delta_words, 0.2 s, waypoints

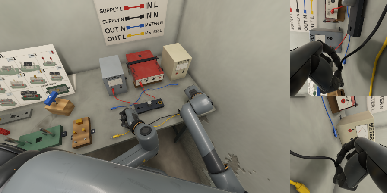R 283 579 404, 52 81 27, -36 -8 93, 0, tips 17 34 107, 25 56 109, 6 45 63, -14 43 56. L -117 580 264, -72 69 12, 0 17 -98, 0, tips 16 -34 108, 25 -56 110, 6 -45 64, -14 -42 57. Base. Head 12 55. Camera 634, 0 82 58, 100 0 0

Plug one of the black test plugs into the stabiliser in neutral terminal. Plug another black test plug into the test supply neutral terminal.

R left 32 up 21 away 9 tipnear 2 ccw 10t503511495i499488492m500500500r500500500 L left 1 up 16 away 21 tipaway 1 cw 8 tipright 3 open 1t503486492i499513491m500500500r500500500 B500500500 E500500
